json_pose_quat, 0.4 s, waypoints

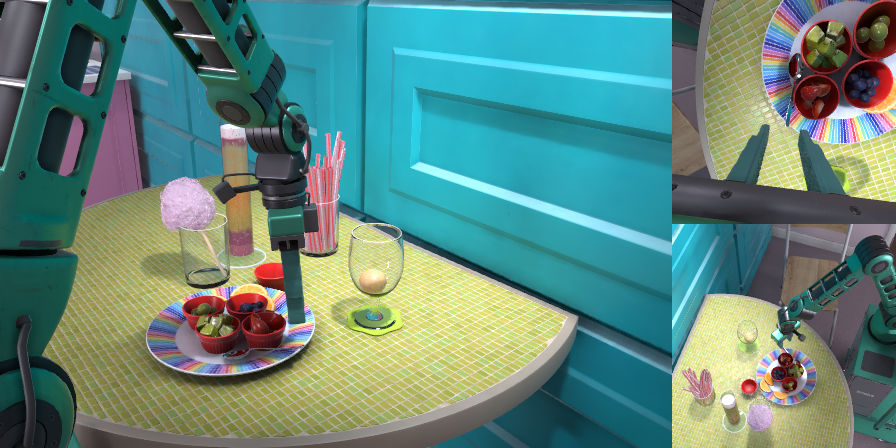R 691 164 94, 2 -10 -100, 52 85 -7, 42. Camera 274 -518 549, 54 75 -37, 81 -59 0
{"arm": {"position": [0.691, 0.164, 0.094], "rotation": [0.023, 0.268, 0.962, -0.043], "gripper": 0.042}}

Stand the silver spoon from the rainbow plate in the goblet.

{"arm": {"position": [0.690, 0.164, 0.078], "rotation": [0.024, 0.269, 0.962, -0.042]}}
